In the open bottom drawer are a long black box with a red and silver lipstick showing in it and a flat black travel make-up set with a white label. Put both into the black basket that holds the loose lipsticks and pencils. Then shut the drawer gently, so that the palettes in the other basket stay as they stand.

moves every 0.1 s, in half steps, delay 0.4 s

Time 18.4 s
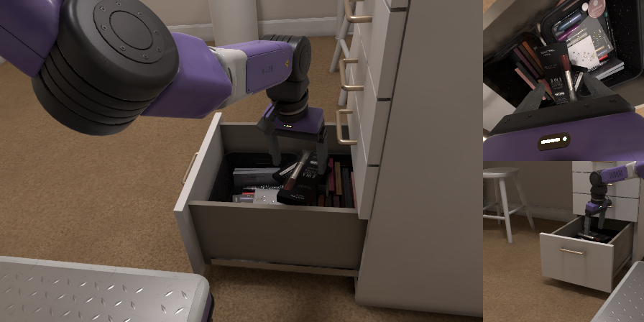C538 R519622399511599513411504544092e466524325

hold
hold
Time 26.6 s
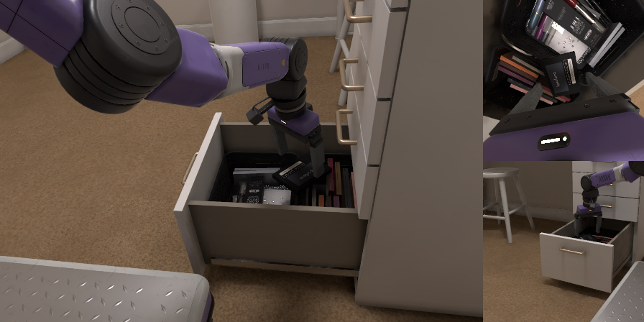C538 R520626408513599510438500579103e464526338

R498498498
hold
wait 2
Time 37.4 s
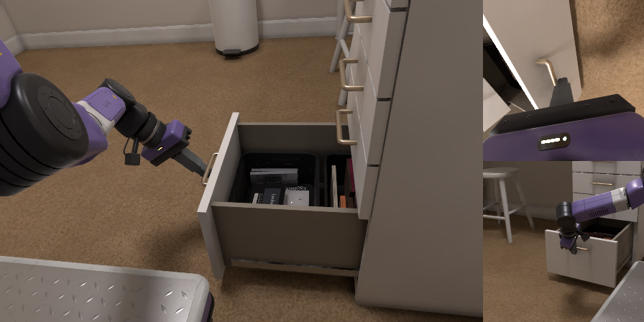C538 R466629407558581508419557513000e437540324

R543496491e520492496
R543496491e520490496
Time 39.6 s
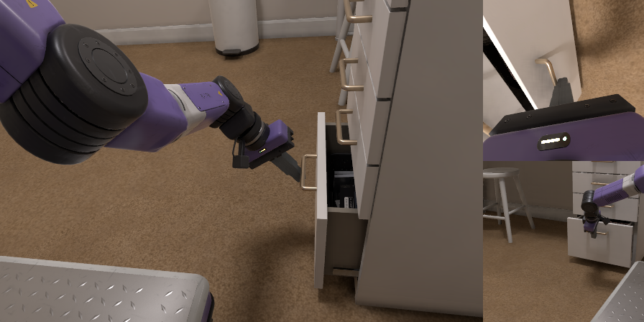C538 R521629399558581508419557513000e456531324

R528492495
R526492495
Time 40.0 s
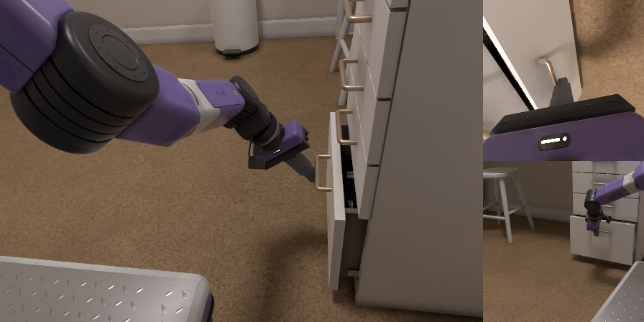C538 R528629397558581508419557513000e459529325

R518494496
R516494496
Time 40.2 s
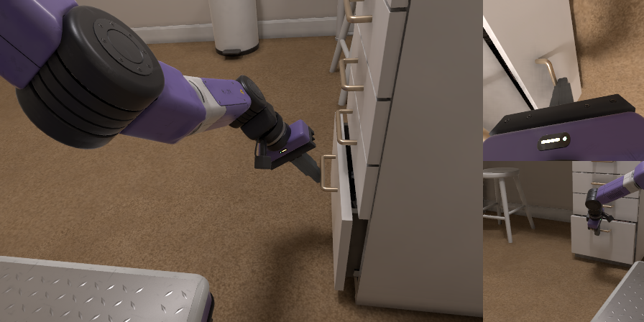C538 R531629397558581508419557513000e461528326

R512494497
R508494497
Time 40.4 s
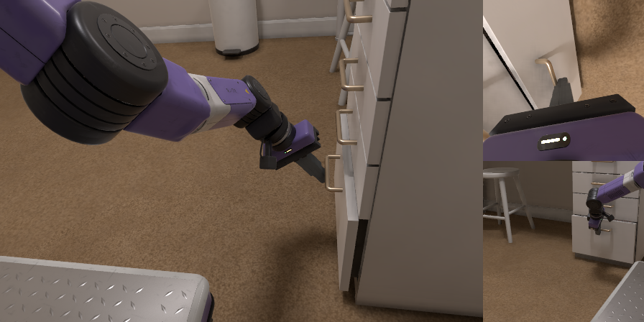C538 R533629397558581508419557513000e462527327

R506494497
R504496500
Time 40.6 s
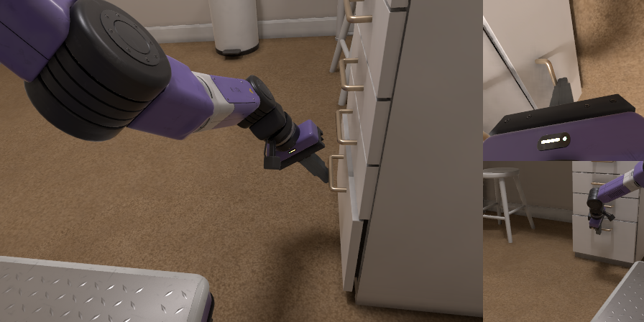C538 R535629396558581508419557513000e463527327

R504498500
R506498499
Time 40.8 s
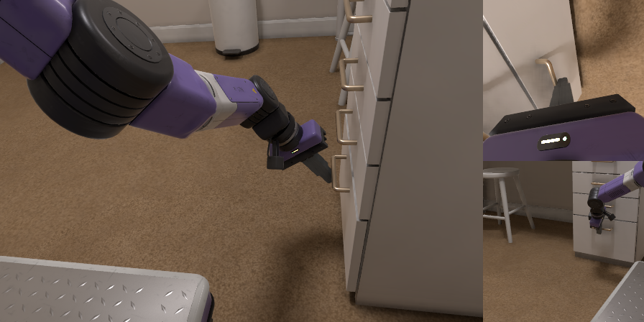C538 R536629396558581508419557513000e463526328

hold
hold
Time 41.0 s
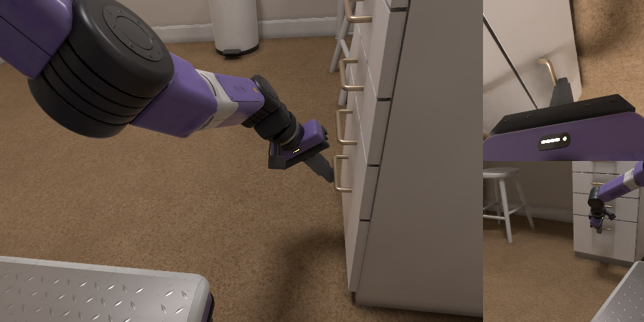C538 R536629396558581508419557513000e463526327

R488490501
R470482505500500500540
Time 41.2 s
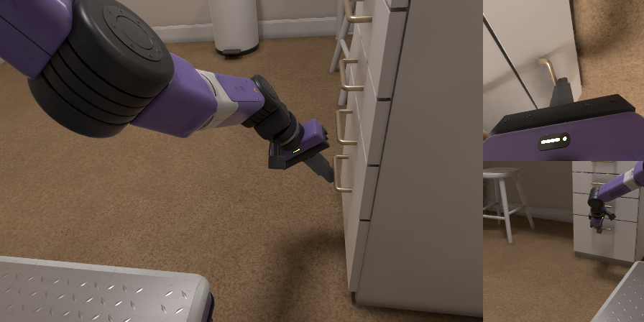C538 R536629396558581508419557513000e463526327

R451472509500500500540
R443462508500500500540
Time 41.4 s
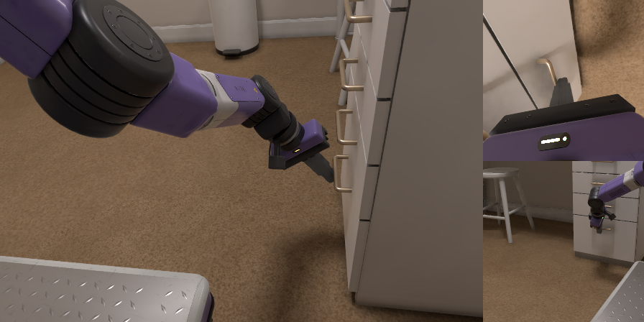C538 R536629396558581508419557513000e463526327

R439450508500500500540e488502465
R439442510500500500536e493498469
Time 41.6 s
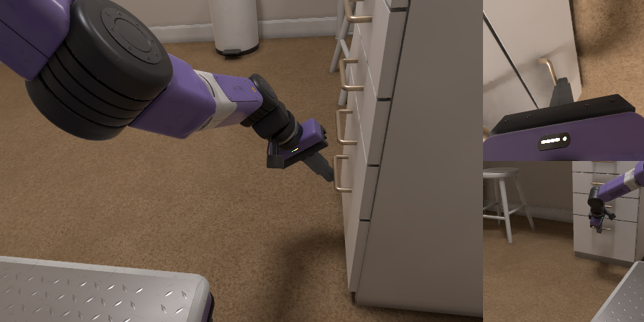C538 R535627396559581508419557513000e463526327

R443440510e491500473
R448446507e492502481
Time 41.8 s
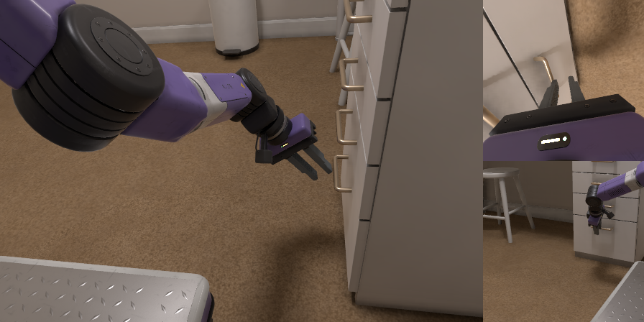C538 R529624397559581508419557513036e461527324

R460460506e495502488
R472472505e497502494
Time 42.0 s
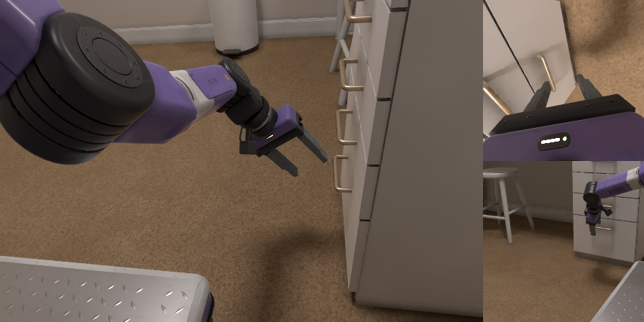C538 R522618398558581508419557513074e460527319

R484484504e500502500
Re500500502
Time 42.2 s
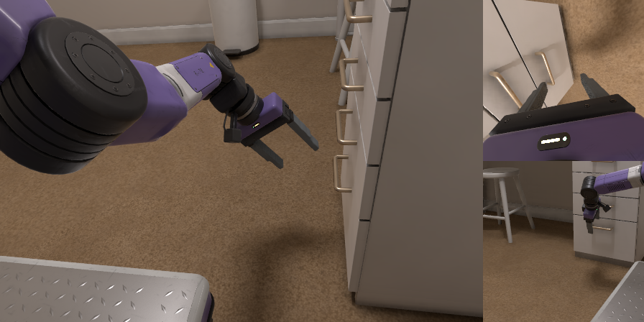C538 R515611399559581509419557513079e458527315

hold
hold
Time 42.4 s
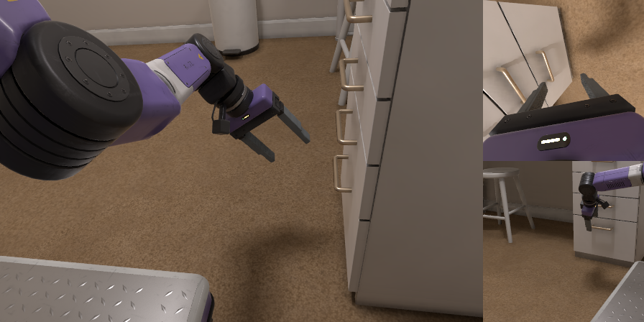C538 R513608400558581509419557513079e458527314

hold
hold
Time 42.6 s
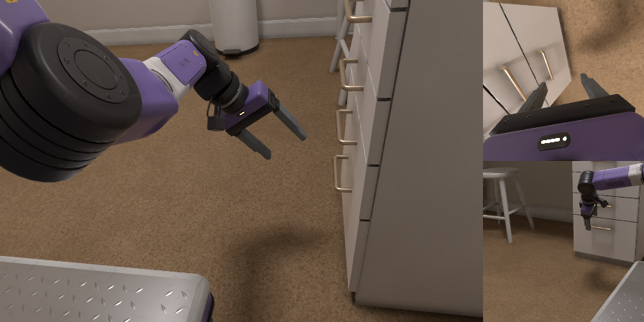C538 R511607400558581508419557513079e458527314

hold
hold
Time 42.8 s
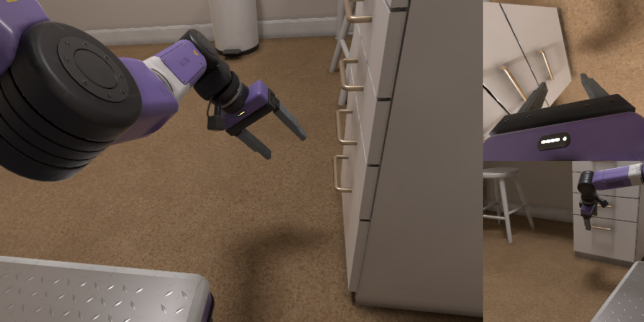C538 R511607400558581508419557513079e458527314

hold
hold
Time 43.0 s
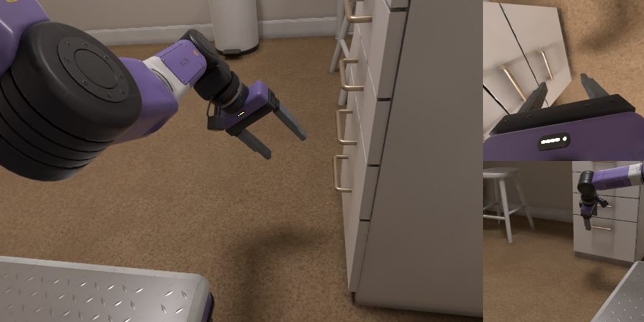C538 R511607400558581508419557513079e458527314

hold
hold
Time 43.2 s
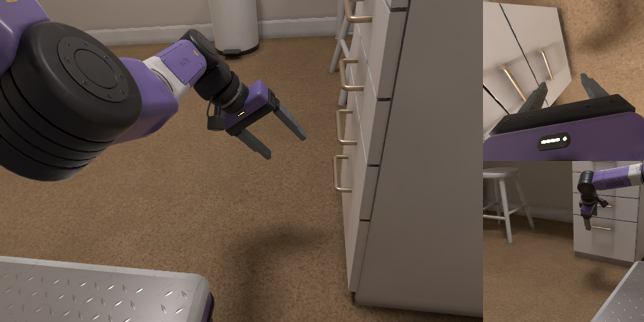C538 R511607400558581508419557513079e458527314

hold
hold
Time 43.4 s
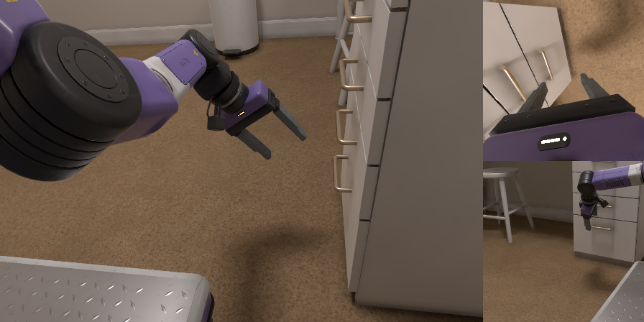C538 R511607400558581508419557513079e458527314

done
